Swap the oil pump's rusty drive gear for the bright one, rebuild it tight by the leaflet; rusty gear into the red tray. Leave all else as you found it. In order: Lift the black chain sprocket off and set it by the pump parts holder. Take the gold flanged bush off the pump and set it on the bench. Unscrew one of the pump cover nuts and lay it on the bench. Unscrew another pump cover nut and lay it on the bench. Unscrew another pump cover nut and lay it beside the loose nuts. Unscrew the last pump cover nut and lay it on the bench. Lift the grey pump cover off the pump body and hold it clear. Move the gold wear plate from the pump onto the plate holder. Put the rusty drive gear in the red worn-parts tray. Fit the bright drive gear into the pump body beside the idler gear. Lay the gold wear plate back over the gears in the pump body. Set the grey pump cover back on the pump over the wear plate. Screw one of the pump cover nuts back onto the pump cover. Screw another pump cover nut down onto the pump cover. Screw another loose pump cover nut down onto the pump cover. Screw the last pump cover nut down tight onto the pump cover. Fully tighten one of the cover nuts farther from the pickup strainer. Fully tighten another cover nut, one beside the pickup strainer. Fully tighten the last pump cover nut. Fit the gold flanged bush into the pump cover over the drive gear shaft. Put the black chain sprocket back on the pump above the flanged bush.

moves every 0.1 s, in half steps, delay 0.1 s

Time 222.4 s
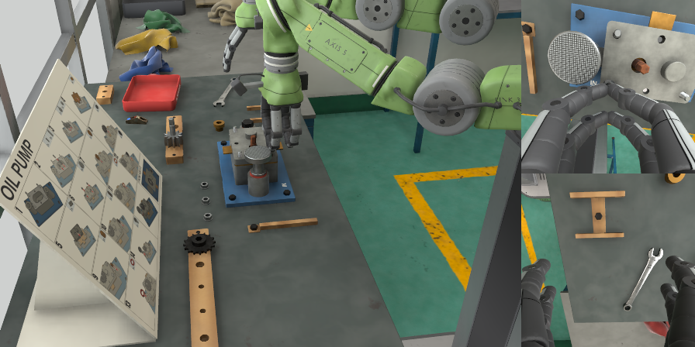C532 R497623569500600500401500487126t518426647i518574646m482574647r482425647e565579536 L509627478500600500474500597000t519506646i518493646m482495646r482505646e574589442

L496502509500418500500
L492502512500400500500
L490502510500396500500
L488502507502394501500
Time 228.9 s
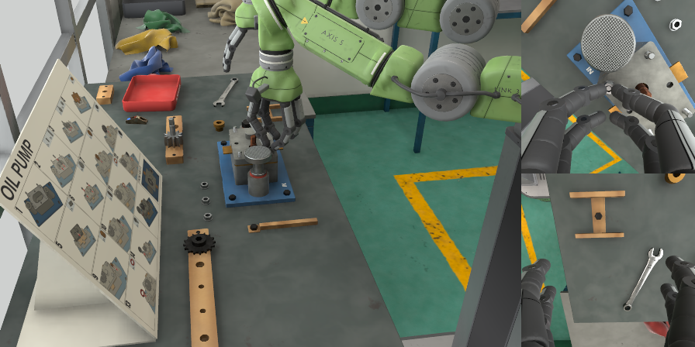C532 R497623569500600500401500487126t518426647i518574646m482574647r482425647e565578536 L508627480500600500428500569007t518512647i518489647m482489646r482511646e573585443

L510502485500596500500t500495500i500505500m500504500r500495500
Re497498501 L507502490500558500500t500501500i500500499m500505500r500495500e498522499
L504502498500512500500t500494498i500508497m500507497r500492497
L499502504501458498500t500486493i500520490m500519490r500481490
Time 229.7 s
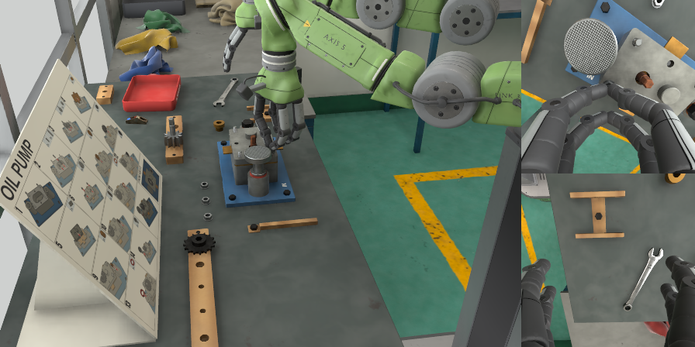C532 R497623569500600500401500487126t518426647i518574646m482574647r482425647e565578536 L508627479500600500432500574000t519506646i518492646m482495646r482505646e573585443

L488502504502400501500i500531481m500528482r500472481
L492502502502438501500t500485491i500523487m500521488r500479487
L498500499500486500500t500497497i500508495m500506496r500495496
L508500496500540500500t500505500i500497500m500495501r500506501
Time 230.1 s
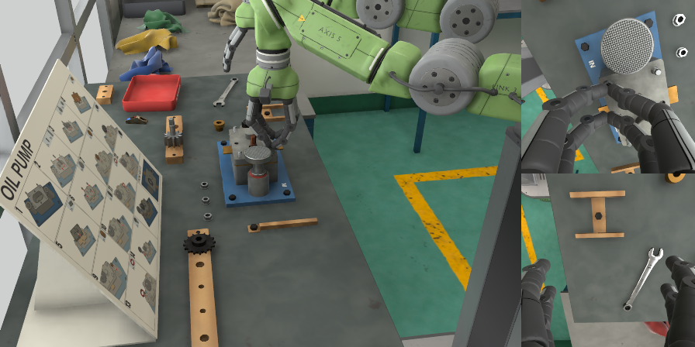C532 R497623569500600500401500487126t518426647i518574646m482574647r482425647e565578536 L506627481500600500402500520000t519506646i518492646m482495646r482504646e572581444

L512500493502580501500t500506501i500495501m500493501r500507501
L514498490502598501500i500494501m500494501
L515500488500602500500t500499501i500498501m500502501r500498501
L515500486500602500500t500495500r500495500
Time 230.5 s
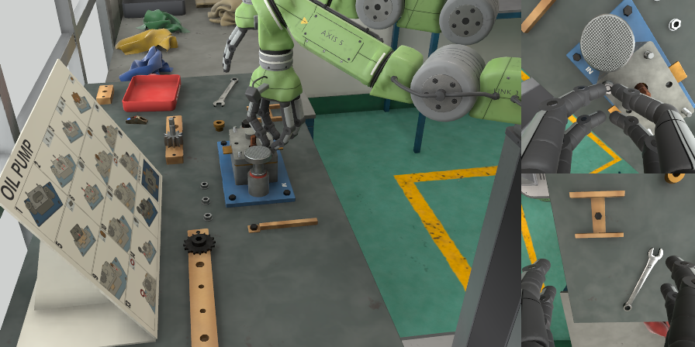C532 R497623569500600500401500487126t518426647i518574646m482574647r482425647e565578536 L507627480500600500422500562006t519511647i518489646m482489646r482511647e573584443

L510502485500594500500
L507502490500558500500t500498499i500502499m500502499r500498499
L503502495498512499500t500491496i500514494m500513494r500487494
L499502504498458499500t500484491i500526487m500524486r500476486
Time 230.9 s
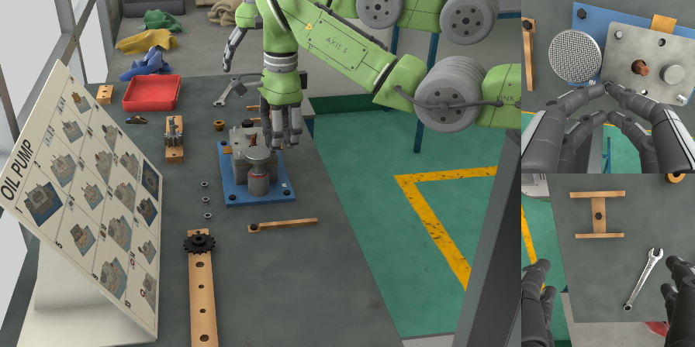C532 R497623569500600500401500487126t518426647i518574646m482574647r482425647e565578536 L509627478499600500474500596001t519507646i518489646m482493647r482507647e574588442

Re497498501 L496500509500418500500t500479488i500531482m500531480r500469480e491490506
Re497506501 L493500510500400500500i500530482m500530481
L489500509501396498500
L488500507500398500500
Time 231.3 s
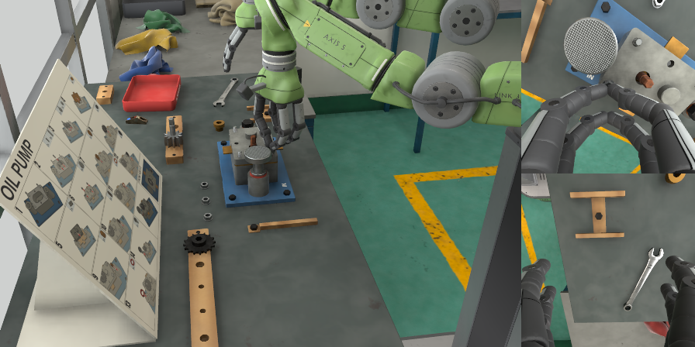C532 R497623569500600500401500487126t518426647i518574646m482574647r482425647e565579536 L508627480500600499425500567000t519506646i518492646m482495645r482505645e572584443

L488502504502404501500
L493502500502438501500
hold
hold
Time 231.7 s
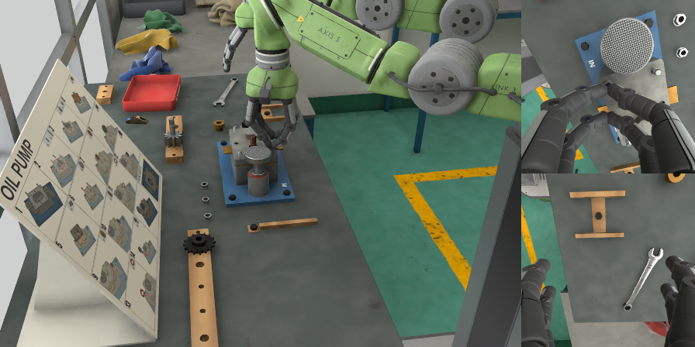C532 R497623569500600500401500487126t518426647i518574646m482574647r482425647e565579536 L506627481500600500402500518000t519506646i518492646m482495645r482505645e571581444

hold
L501498498500500500500
hold
hold
hold
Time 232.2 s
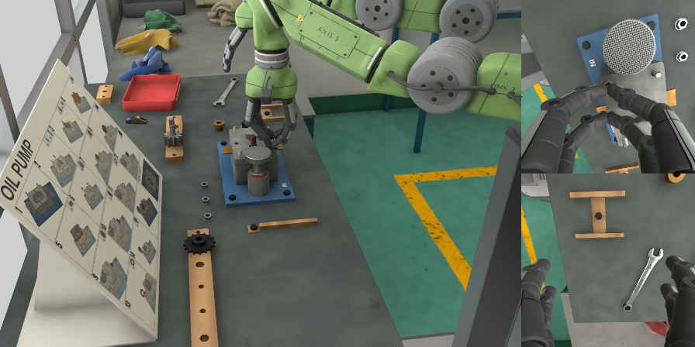C532 R497623569500600500401500487126t518426647i518574646m482574647r482425647e565579536 L505627481500600500401500516000t519505646i518492646m482495645r482505645e571581444

Lr500471481
L504500498t499484491i500525486m500524486r500476486
Lt499496496i500511494m500508494r500492494
Lt499507500i500496500m500492500r500508500
Lt500510501i500492501m500488501r500513501
Lt500510502i500490502
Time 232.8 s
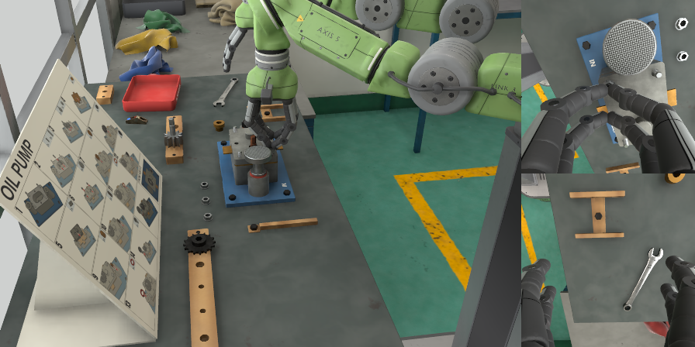C532 R497623569500600500401500487126t518426647i518574646m482574647r482425647e565579536 L506627481500600500401500517000t518508645i518492645m482492645r482507645e571581444

Li500493501
Lr500503501
Lt499500500
Lt500499500
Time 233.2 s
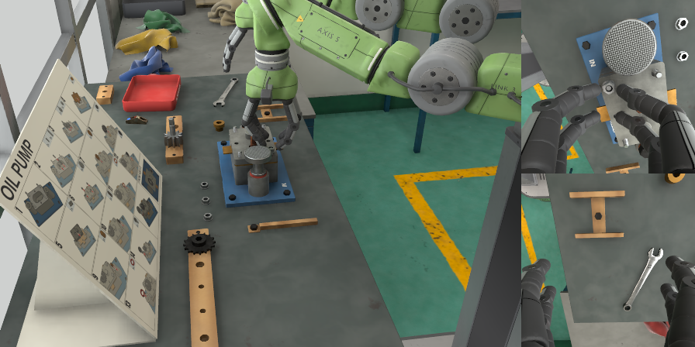C532 R497623569500600500401500487126t518426647i518574646m482574647r482425647e565579536 L506627481500600500401500517017t518516647i518484646m482483646r482518647e571581444

L502494497m500501500r500499500
L501492498
L501492498
L504492498r500499500
L504492498
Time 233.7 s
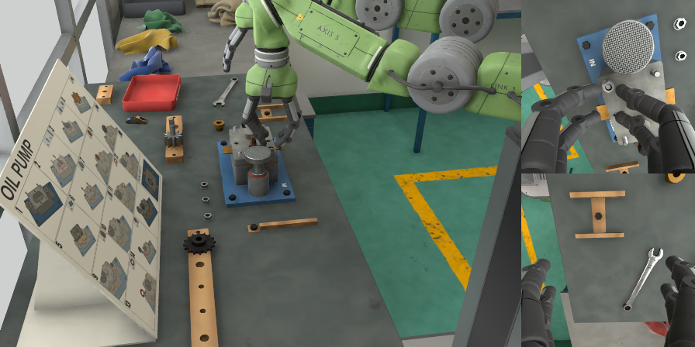C532 R497623569500600500401500487126t518426647i518574646m482574647r482425647e565579536 L505626481500600500401500517016t518516647i518484646m482484646r482517647e571580444

hold
hold
hold
L504498498500510500500
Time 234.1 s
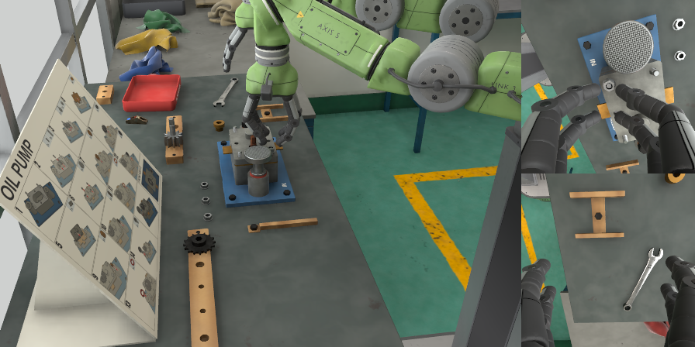C532 R497623569500600500401500487126t518426647i518574646m482574647r482425647e565579536 L506625481500600500401500517016t518516647i518484646m482484646r482516647e571580444

L505498496500524500500
L507500493500544500500
L510502492500562500500
L511502491502580501500
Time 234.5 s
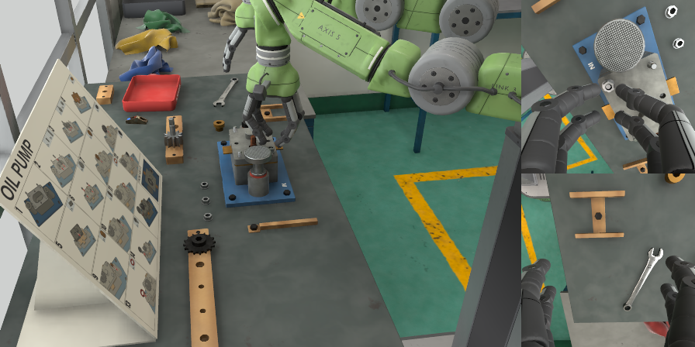C532 R497623569500600500401500487126t518426647i518574646m482574647r482425647e565579536 L506626480500600500411500545016t518516647i518484646m482484646r482516647e572582444

L512502489502590501500
L512504489500584500500
L511506491500572500500
L509510494500552500500
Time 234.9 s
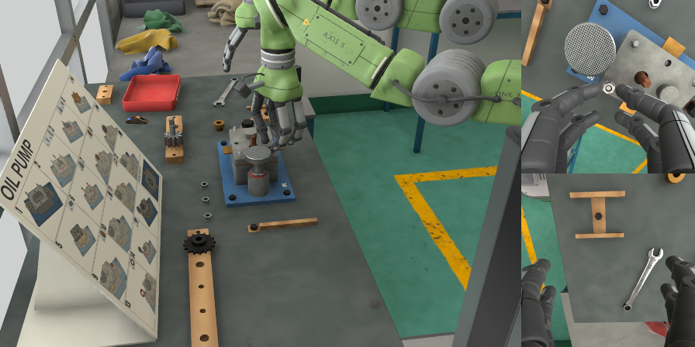C532 R497623569500600500401500487126t518426647i518574646m482574647r482425647e565579536 L508627478500600500452500588016t518516647i518484646m482484646r482516647e573586442

L505510496500532500500t500497500i500502500m500502500r500497500
L504506498500514500500t500495500i500504500m500504500r500495500
Lt500495500m500504500r500494500
Lt500495500i500504500m500505500r500494500
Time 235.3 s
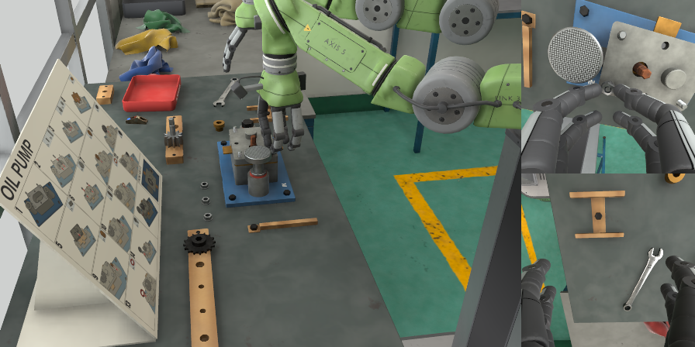C532 R497623569500600500401500487126t518426647i518574646m482574647r482425647e565579536 L509628478500600500466500594010t518512647i518486646m482487646r482512647e574588442

Lt500500499i500499500m500505500r500494500
Lm500505500r500494500
Lt500501499m500505500
Lm500505500r500497500
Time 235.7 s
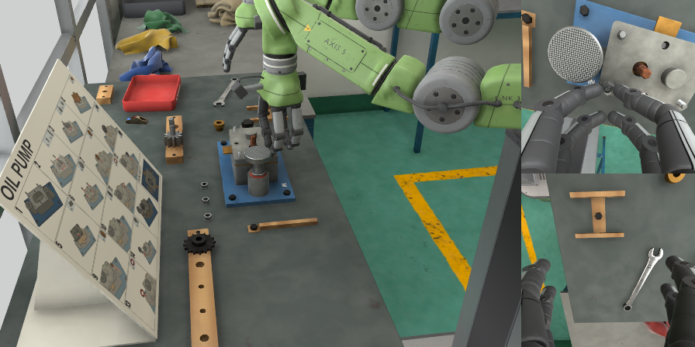C532 R497623569500600500401500487126t518426647i518574646m482574647r482425647e565579536 L509628478500600500465500594011t518513646i518485647m482492647r482506647e574588442

Lt500496499i500507498m500506498r500493497
Lt500487494i500520491m500518489r500480488
Lt500478489i500531483m500529481r500469479
Lt500479489i500530483m500530480r500468479
Lt500486492i500524487m500527483r500472482
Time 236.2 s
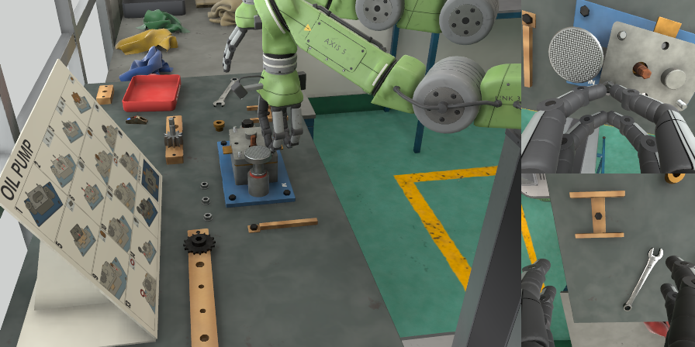C532 R497623569500600500401500487126t518426647i518574646m482574647r482425647e565579536 L509628478500600500465500594000t519506644i518492644m482494645r482504646e574588442

Lt500485492i500525486m500528482r500471481
L503502499500498500500t500484491i500526485m500529481r500470480
Lt500483490i500527484m500530480r500469479
L503502499500498500500
L503500499500498500500
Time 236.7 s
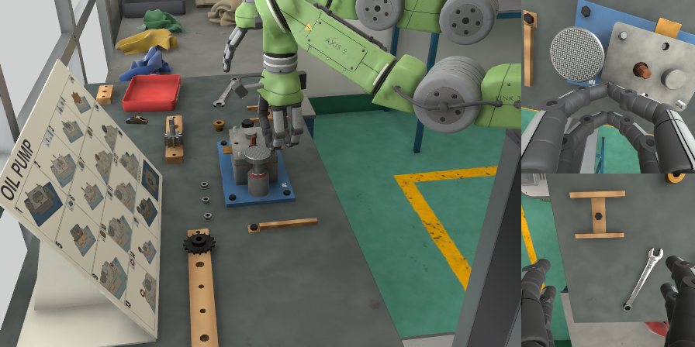C532 R497623569500600500401500487126t518426647i518574646m482574647r482425647e565579536 L509628478500600500464500593000t519506644i518492644m482494645r482504646e574588442

L503500499500496500500
hold
L503500499501498498500
L503500499501498498500
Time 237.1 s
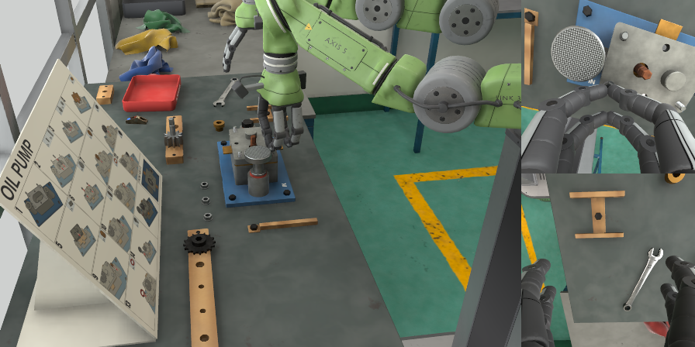C532 R497623569500600500401500487126t518426647i518574646m482574647r482425647e565579536 L509628478499600500462500593000t519506644i518492644m482494645r482504646e574588442

L503500499500498500500
L503498499500498500500
hold
L503496499
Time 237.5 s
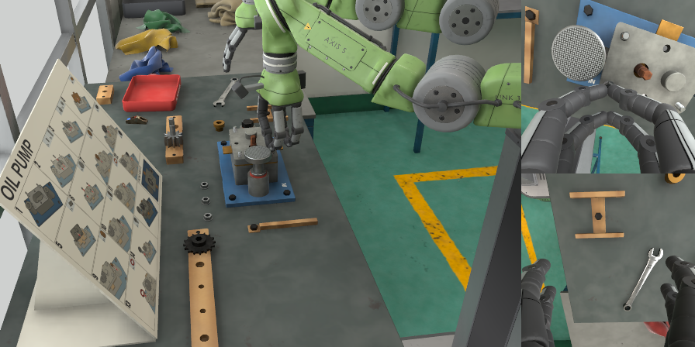C532 R497623569500600500401500487126t518426647i518574646m482574647r482425647e565579536 L509628478500600500461500592000t519506644i518492644m482494645r482504646e574587442

hold
L503494499
hold
hold
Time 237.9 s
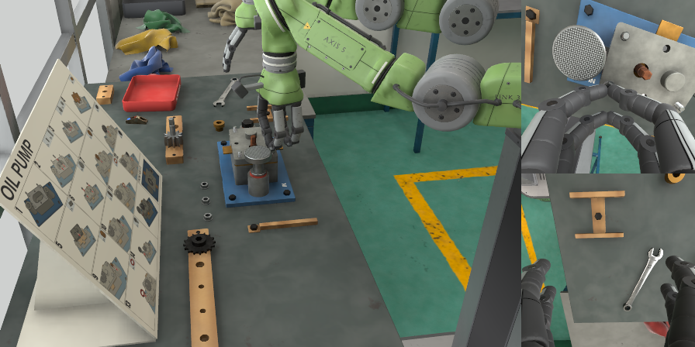C532 R497623569500600500401500487126t518426647i518574646m482574647r482425647e565579536 L509627478500600500461500592000t519506644i518492644m482494645r482504646e574587442

L503496499
hold
hold
L504496498
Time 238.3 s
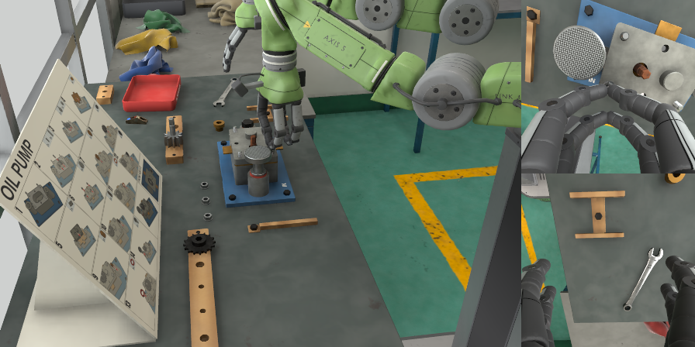C532 R497623569500600500401500487126t518426647i518574646m482574647r482425647e565579536 L509627478500600500461500592000t519506644i518492645m482494645r482504646e574587442

hold
L503496499
L501496498
L503492499
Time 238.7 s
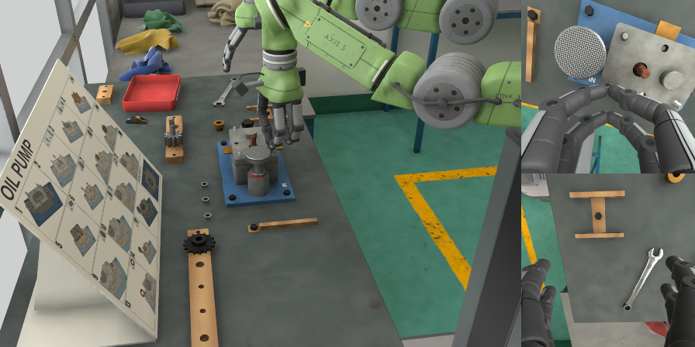C532 R497623569500600500401500487126t518426647i518574646m482574647r482425647e565579536 L509626478500600500461500592000t519506644i518492644m482494645r482504646e573586442

L502490497
L502486497
L502482497
L504478498
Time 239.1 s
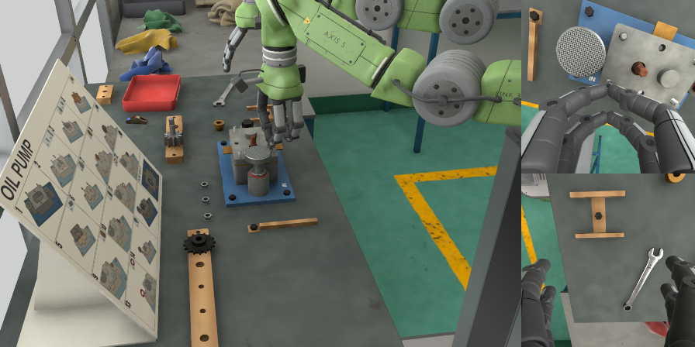C532 R497623569500600500401500487126t518426647i518574646m482574647r482425647e565579536 L509624478500600500461500592000t519506644i518492644m482494645r482504646e573585443

L504478498
L501484498
L501494498
hold
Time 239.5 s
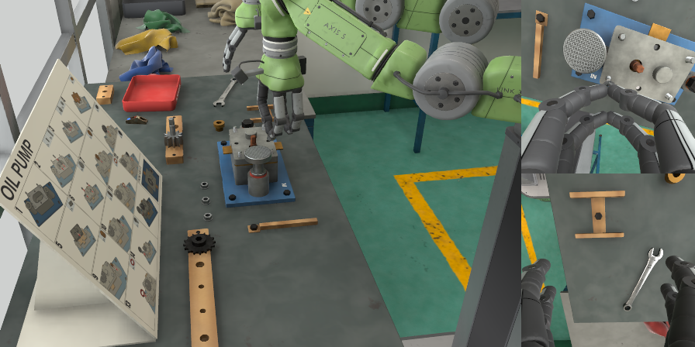C532 R497623569500600500401500487126t518426647i518574646m482574647r482425647e565579536 L509621478500600500461500592000t519506644i518492644m482494645r482504646e573582443

hold
L512500501
L523500506500498500500
L541500511500494500500
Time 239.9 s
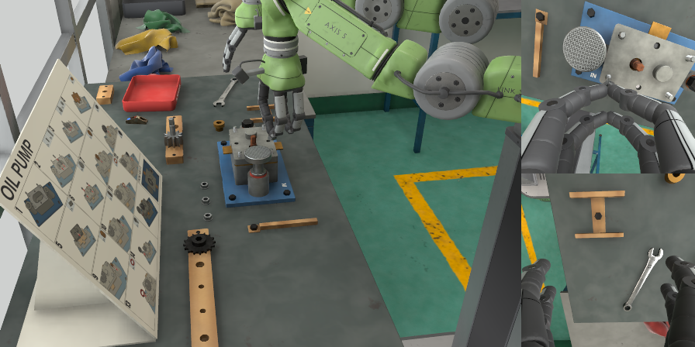C532 R497623569500600500401500487126t518426647i518574646m482574647r482425647e565579536 L510621479500600500461500592000t519506644i518492644m482494645r482504646e573582443

L555502515500492500500
L563510521500492500500
L563520521500494500500
L550538515500494500500
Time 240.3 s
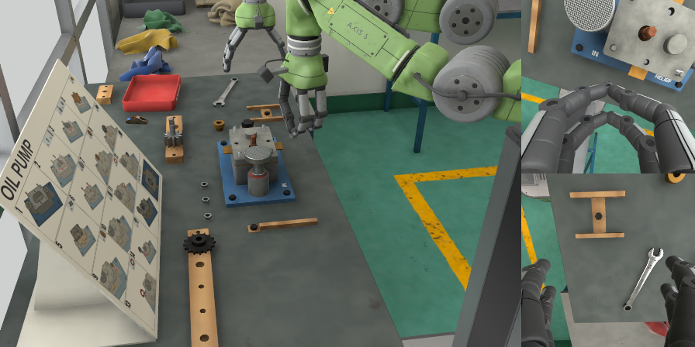C532 R497623569500600500401500487126t518426647i518574646m482574647r482425647e565579536 L523623483499600500455500590000t519506644i518492645m482494645r482504646e583584441

L532554510
L517568504
L507574500
L501566498
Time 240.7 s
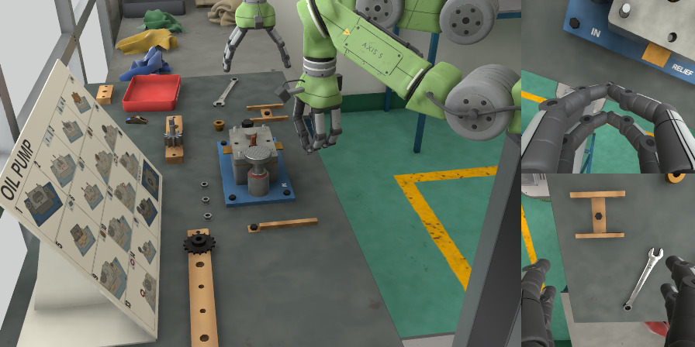C532 R497623569500600500401500487126t518426647i518574646m482574647r482425647e565579536 L527637485500600500454500589000t519506644i518492645m482494645r482504646e587593439

L501552498
Re500498500 L504536498e502528497
L504522498i500527483
Lt500490494i500519489m500521487r500479486
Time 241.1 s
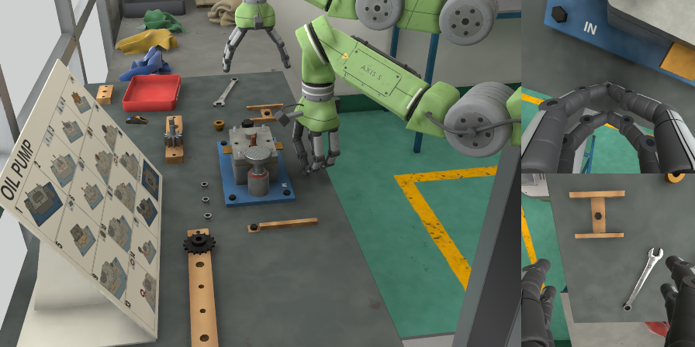C532 R497623569500600500401500487126t518426647i518574646m482574647r482425647e565579536 L527646485500600500454500589000t519506644i518492645m482494645r482504646e587599439

L501500498t500503500i500502498m500502497r500499497
Lt500512503i500490502m500488501r500514501
Lt500513503i500487503m500487502r500515502
Lm500488502r500513502
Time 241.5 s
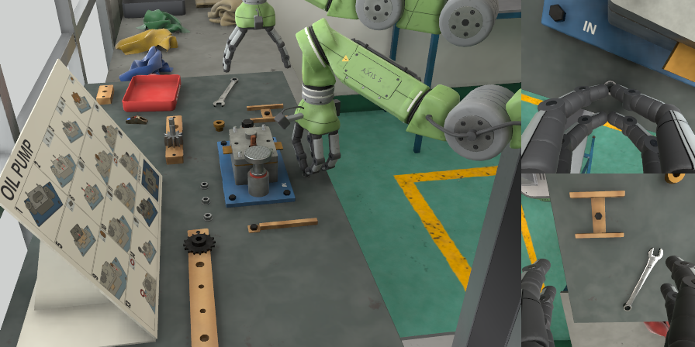C532 R497623569500600500401500487126t518426647i518574646m482574647r482425647e565579536 L527646485500600500454500589013t519516646i518486645m482487645r482513646e587599439

Li500494501
Lt500501500
hold
hold
L502488501
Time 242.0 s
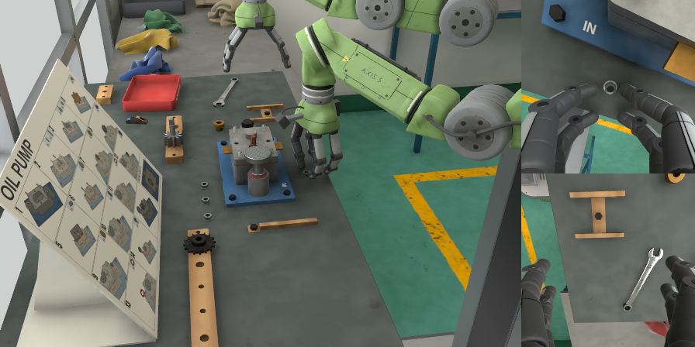C532 R497623569500600500401500487126t518426647i518574646m482574647r482425647e565579536 L527646485500600500454500589023t519520647i518481646m482481646r482520647e587599439

L501476503t500502500i500497500m500497500r500503500
L500472500t500508500i500492500m500492500r500508500
L501470498t500513500i500487500m500486500r500513500
L502456497t500517500i500483500m500483500r500517500
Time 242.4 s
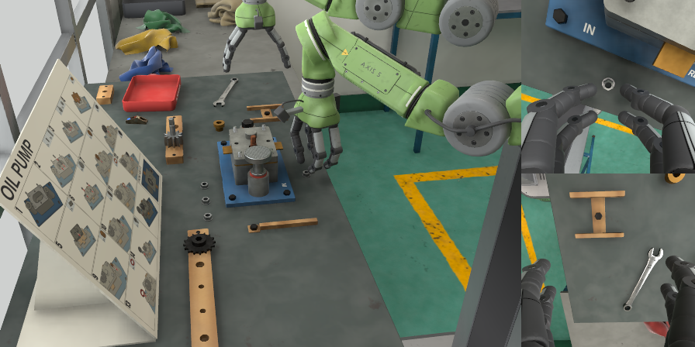C532 R497623569500600500401500487126t518426647i518574646m482574647r482425647e565579536 L527642485500600500454500589032t519524647i518476647m482476646r482524647e587596439

L503440499500498500500t500518500i500481500m500481500r500519500
L498426499500496500500t500518500i500481500m500481500r500519500
L494424498500490500500t500518500i500481500m500481500r500519500
L478434500500474500500t500516500i500483500m500483500r500517500
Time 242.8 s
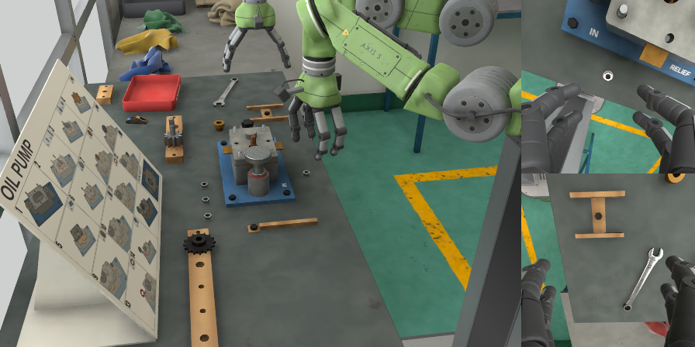C532 R497623569500600500401500487126t518426647i518574646m482574647r482425647e565579536 L526630485499600500453500588069t519543647i518458647m482458647r482542647e586590440

L463454501499454497500
L445472503501434498500r500506499
L432488504500420500500
L425496504499412502500
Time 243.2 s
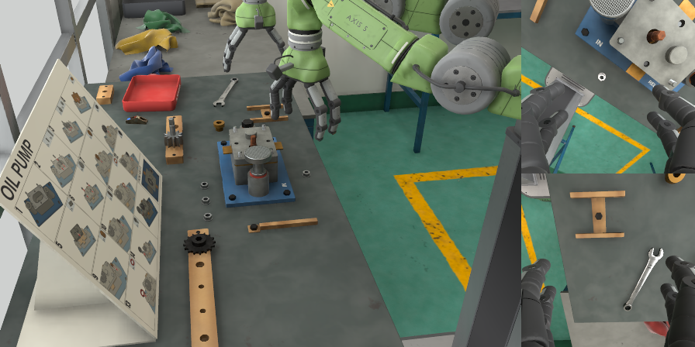C532 R497623569500600500401500487126t518426647i518574646m482574647r482425647e565579536 L519620486500600500428500569101t519559647i518442647m482442647r482558647e579580444

L425500504501412503500
L432506504501420503500
L443512502501430503500
L458520501501450503500
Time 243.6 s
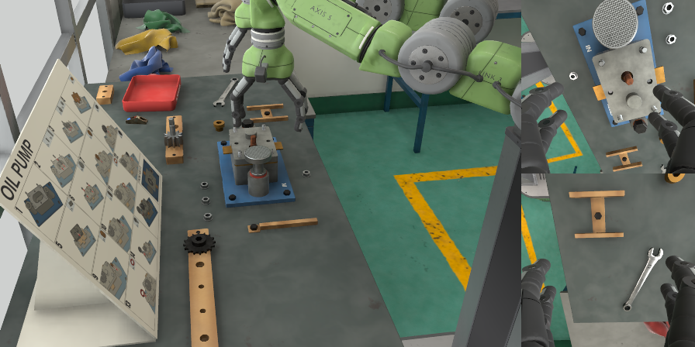C532 R497623569500600500401500487126t518426647i518574646m482574647r482425647e565579536 L501621487501600499400501507102t519559647i518441647m482441647r482559646e564573449

L474524499501468503500
L490516500
L500506500
L504500498502500501500
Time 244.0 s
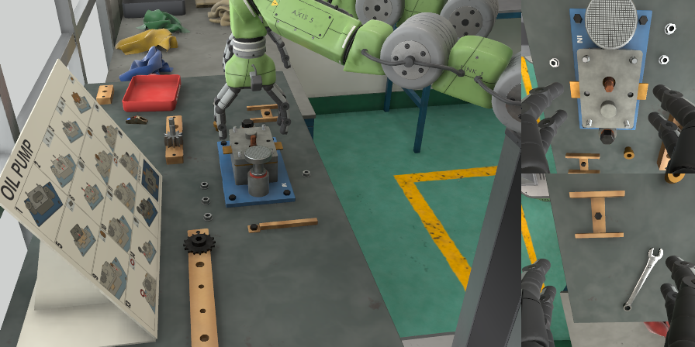C532 R497623569500600500401500487126t518426647i518574646m482574647r482425647e565579536 L496624488501600499401501487102t519559647i518441647m482441647r482559646e562573450

hold
hold
L501508498501500503500
L501516498
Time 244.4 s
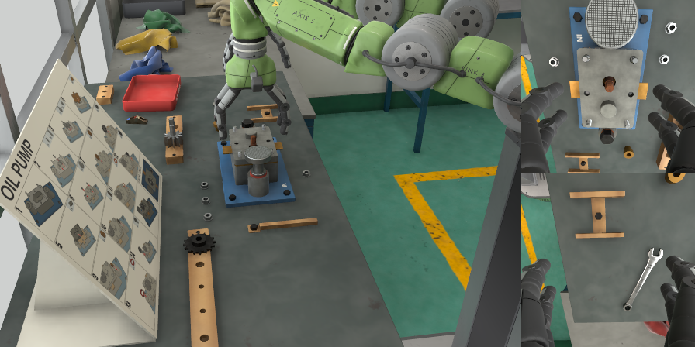C532 R497623569500600500401500487126t518426647i518574646m482574647r482425647e565579536 L496625488500600500401500487102t519559647i518441647m482441647r482559646e562574450

L503526499
L503530499
L504528498
L504522498
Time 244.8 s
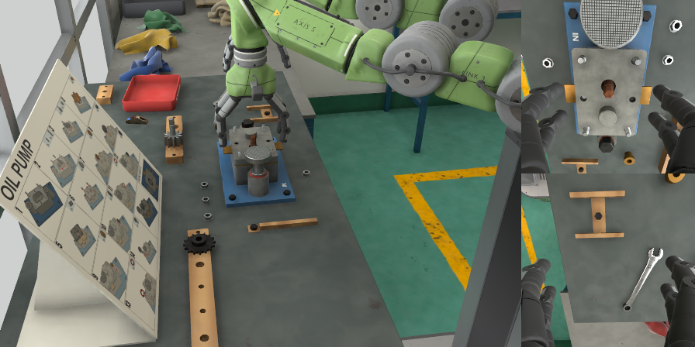C532 R497623569500600500401500487126t518426647i518574646m482574647r482425647e565579536 L496630488500600500401500487102t519559647i518441647m482441647r482559646e563577449

L503512499
hold
hold
Lt500496500i500502500m500502500r500497500
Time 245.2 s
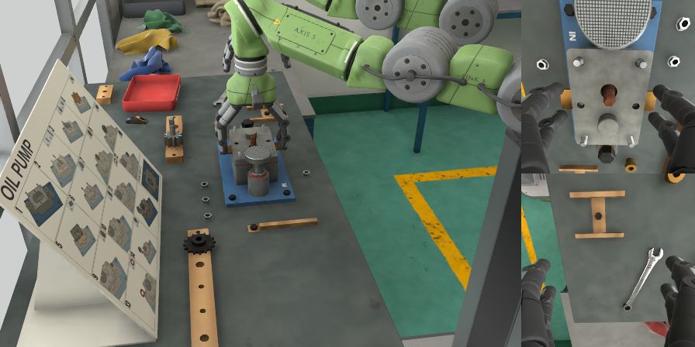C532 R497623569500600500401500487126t518426647i518574646m482574647r482425647e565579536 L496633488500600500401500487102t519559647i518441647m482441647r482559646e563579449

L502498497t500490500i500508500m500508500r500491500
Lt500488500i500511500m500511500r500487501
Li500511500m500511500r500487501
Lt500495500i500499500m500511500r500488500
Lt500501500i500509501m500506500r500492500
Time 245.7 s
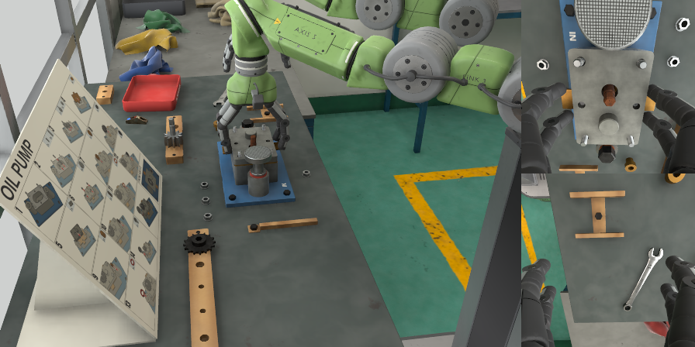C532 R497623569500600500401500487126t518426647i518574646m482574647r482425647e565579536 L496633488499600500401499487086t519549647i518447647m482451647r482549647e563578449

Lt500501500i500507501m500509500r500491500
Lt500499500i500509501m500511500r500491500
Lt500497500i500511500r500489499
Lt500496500i500512500m500513499r500487499
